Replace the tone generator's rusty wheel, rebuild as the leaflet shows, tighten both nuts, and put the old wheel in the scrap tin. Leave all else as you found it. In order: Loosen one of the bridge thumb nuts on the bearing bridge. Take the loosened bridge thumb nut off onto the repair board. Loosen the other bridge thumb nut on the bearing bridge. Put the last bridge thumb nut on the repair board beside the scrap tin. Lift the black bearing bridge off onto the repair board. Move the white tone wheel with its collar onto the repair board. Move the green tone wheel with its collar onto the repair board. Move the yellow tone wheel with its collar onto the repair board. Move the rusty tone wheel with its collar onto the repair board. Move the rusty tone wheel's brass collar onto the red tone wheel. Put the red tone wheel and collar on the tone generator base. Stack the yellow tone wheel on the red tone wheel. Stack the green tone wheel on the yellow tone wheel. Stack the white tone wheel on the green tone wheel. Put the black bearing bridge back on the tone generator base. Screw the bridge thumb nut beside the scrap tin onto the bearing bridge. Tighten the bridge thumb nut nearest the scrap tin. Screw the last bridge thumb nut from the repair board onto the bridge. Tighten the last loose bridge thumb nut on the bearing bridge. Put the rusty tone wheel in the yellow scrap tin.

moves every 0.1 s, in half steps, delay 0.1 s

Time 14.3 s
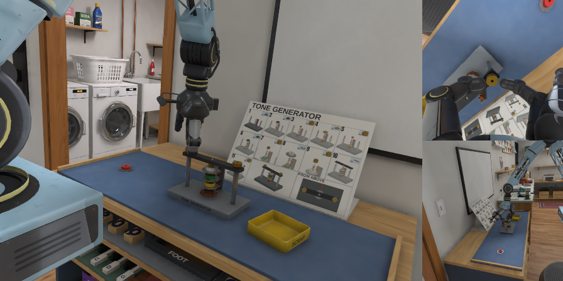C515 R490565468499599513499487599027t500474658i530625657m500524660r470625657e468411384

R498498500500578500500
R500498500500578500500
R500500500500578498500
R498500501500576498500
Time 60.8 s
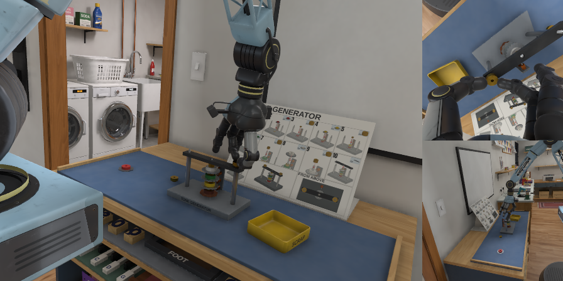C515 R523564445494599511455487588018t500477658i530595677m500519660r470594676e485414367

R500504500500404502500
R500504500500400502500
R500504500500398502500
R500504498500396500500
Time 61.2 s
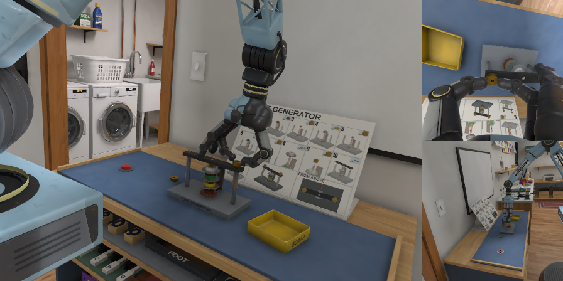C515 R523564445488599504407487534018t500478658i530595677m500519661r470594676e496419363

R500504498500394500500
R500504498500394500500
R500504498498394501500
R500504498498394500500
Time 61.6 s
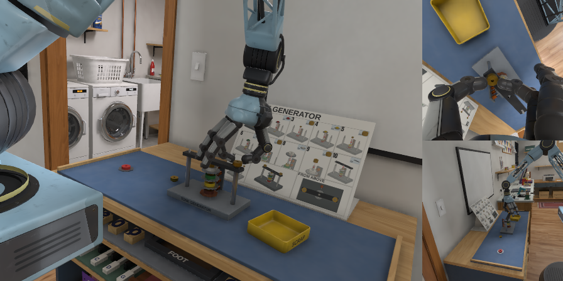C515 R523564445489599495411488456018t500478658i530595677m500519660r470594676e504425362

R502504499500398500500
R503504497500418500500
R502504499498442500500t500504498m500490495e531524485
R502504499498472500500t500501500m500497499
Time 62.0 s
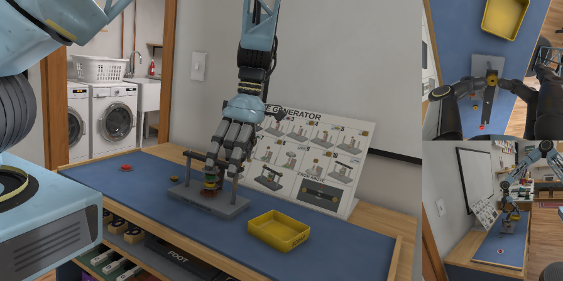C515 R523564445496599489460488409018t500478658i530595677m500519660r470594676e510429359

Rt500499500m500501500
hold
Rt500498500m500501500
R500502498t500498500m500502500
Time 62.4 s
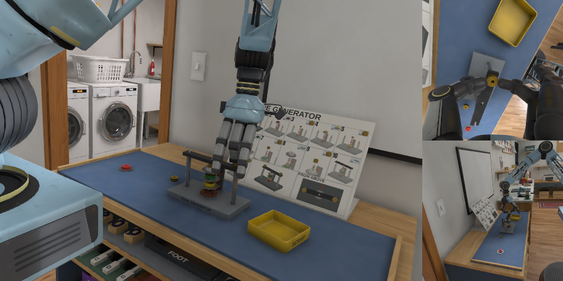C515 R523564445497599488467487406019t500477658i530595677m500520660r470594676e511430359

Rt500496500m500504500
hold
Rt500498500i500507497m500503500r500507497
R500500500500516500500i500517491m500501500r500517491
